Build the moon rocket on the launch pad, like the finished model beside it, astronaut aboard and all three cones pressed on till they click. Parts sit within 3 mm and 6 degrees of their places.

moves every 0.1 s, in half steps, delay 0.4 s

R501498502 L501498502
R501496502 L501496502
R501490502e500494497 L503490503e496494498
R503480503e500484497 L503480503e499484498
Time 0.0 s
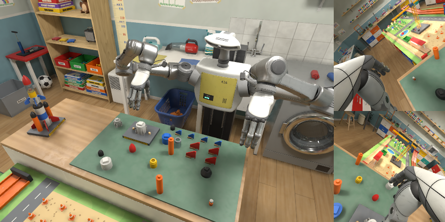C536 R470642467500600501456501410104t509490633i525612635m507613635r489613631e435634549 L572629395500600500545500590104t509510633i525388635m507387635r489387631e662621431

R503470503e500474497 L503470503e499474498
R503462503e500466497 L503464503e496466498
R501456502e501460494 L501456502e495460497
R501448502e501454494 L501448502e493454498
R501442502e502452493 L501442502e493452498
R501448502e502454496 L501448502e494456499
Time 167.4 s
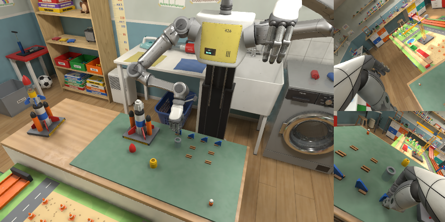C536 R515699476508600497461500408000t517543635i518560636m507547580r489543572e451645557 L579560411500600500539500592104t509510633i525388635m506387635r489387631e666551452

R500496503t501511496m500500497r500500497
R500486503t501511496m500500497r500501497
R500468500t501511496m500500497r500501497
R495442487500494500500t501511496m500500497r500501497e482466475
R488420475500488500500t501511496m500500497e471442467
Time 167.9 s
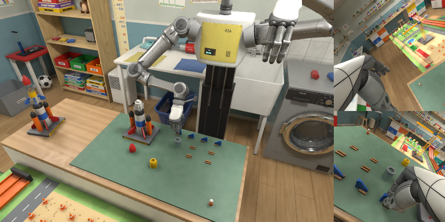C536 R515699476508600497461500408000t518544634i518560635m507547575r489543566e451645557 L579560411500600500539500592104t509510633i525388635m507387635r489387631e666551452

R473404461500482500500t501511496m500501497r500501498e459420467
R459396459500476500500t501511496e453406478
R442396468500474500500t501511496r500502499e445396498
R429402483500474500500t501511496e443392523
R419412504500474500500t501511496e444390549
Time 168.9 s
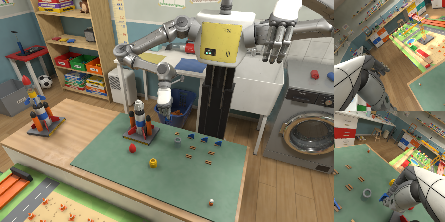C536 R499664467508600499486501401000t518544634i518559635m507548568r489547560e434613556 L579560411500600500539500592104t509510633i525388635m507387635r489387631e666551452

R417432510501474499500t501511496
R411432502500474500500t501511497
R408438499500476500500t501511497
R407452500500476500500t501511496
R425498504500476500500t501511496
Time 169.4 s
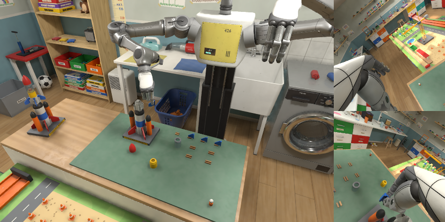C536 R478646474509600501508500400000t517544634i518559635m507548568r489547560e427587576 L579560411500600500539500592104t509510633i525388635m507387635r489387631e666551452

R448544506501476501500t501511496
R478564506501484501500t501511496
R496552504t501511496
R506528505t501511496
R506508505t501511496
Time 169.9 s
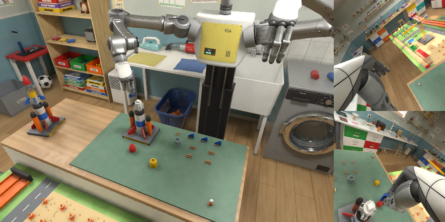C536 R455634474509600502530500405000t517544634i518559635m507548568r489547560e427574583 L579560411500600500539500592104t509510633i525388635m507387635r489387631e666551452

R506498503500500500500t501511496
Rt501510496
Rt501510496
R501498501t501511496
Rt501511497
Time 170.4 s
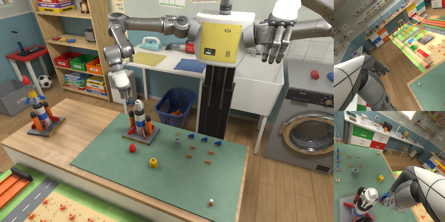C536 R452645475508600504536500407000t517544634i518559635m507548568r489547560e427578582 L579560411500600500539500592104t509510633i525388635m507387635r489387631e666551452

Rt501511497
Rt501511496
Rt501511496
Rt501511496
Rt501511496
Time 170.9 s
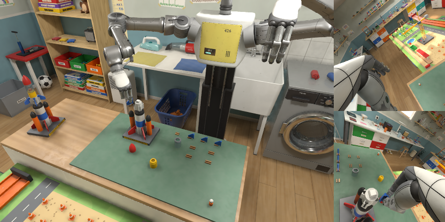C536 R452645475509600504536500407000t517544634i518559635m507548568r489547560e427579582 L579560411500600500539500592104t509510633i525388635m507387635r489387631e666551452

Rt501511496
R507500504496502499500t501510496
R513504507489504498500t501510496
R513508509487502496500t501511496
R507508507491502497500t501511497
R503508503t501511497
R503510500t501511496
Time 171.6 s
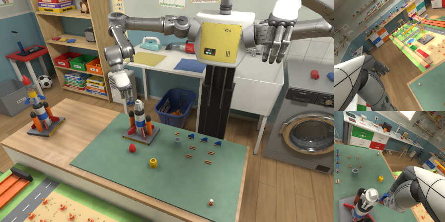C536 R453645475509600502536498407000t517544634i518559635m507548568r489547560e427579582 L579560411500600500539500592104t509510633i525388635m507387635r489387631e666551452

R503508500t501511496
R503506500
R503508503t501510496
R503516503t501510496e500506489
R503520503t501511496
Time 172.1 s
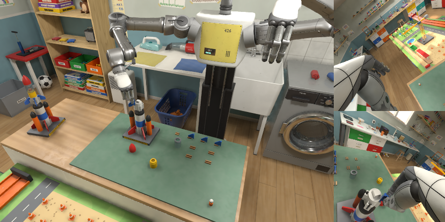C536 R454648475511599496534493406000t517544634i518559635m507548568r489547560e427580585 L579560411500600500539500592104t509510633i525388635m507387635r489387631e666551452

R501518501500498500500t501511497
R501512501t501511497
hold
hold
Rt501509497i501491497
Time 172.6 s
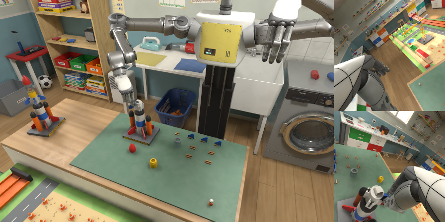C536 R454652475511599496534493406000t517544634i518559635m507548568r489547560e427581585 L579560411500600500539500592104t509510633i525388635m507387635r489387631e666552452

Rt500505498i500494498
Rt500503499i500497499
Rt500501500i501500500
Rt500501500
Rt500499500i500501500
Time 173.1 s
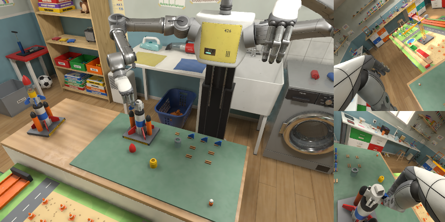C536 R454653475511599497535493407000t517544634i518560635m507548568r489547560e427581584 L579560411500600500539500592104t509510633i525388635m506387635r489387631e666552452

hold
Rt500499500i500501500
Rt499495499i499505499m500500501
Rt499493499m500500502r500498505
Ri499504500m500499507
Rt500498500i500501501m500499505r500499506
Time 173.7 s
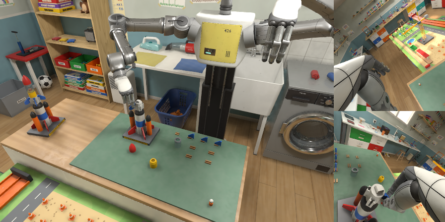C536 R454653475511599497535493407000t517542635i518561636m507548568r489547560e427581584 L579560411500600500539500592104t509510633i525388635m507387635r489387631e666552452

R500492500i500499501m500497505r500499506
R494480497m500498504
R490466496m500499504r500499503
R486452495r500499502
R500442494500504500500t500498500i500501499m500501502
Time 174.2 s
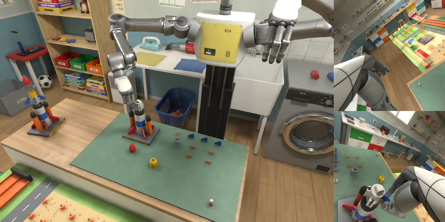C536 R454653475511599497535493407005t516536634i517566636m507547574r489545567e427581584 L579560411500600500539500592104t509510633i525388635m507387635r489387631e666552452

R528430493500510500500
R562448492501516501500m500501501
R590486491503520500500m500501501
R606526489501520499500
R609544486501520499500
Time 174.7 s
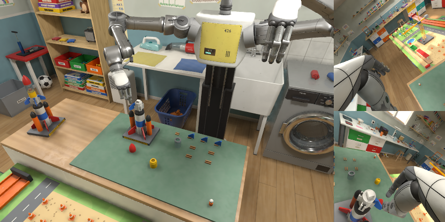C536 R452643474511599496533493406004t516535634i517565635m507546579r489543571e427578585 L579560411500600500539500592104t509510633i525388635m507387635r489387631e666552452

R604550488501522499500
R603552490501522499500
R600552484500522500500
R595552474500522500500e528594411
R595552466500522500500
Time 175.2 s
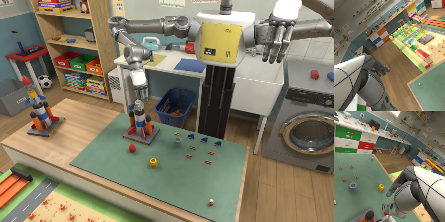C536 R476644471510599497517495402006t516534634i517566635m507547580r489543571e427583578 L579560411500600500539500592104t509510633i525388635m506387635r489387631e666552452

R598550468501522499500
R603552478501522499500
R606552492501522501500
R608552502501522501500e575584422
R607552512501522501500
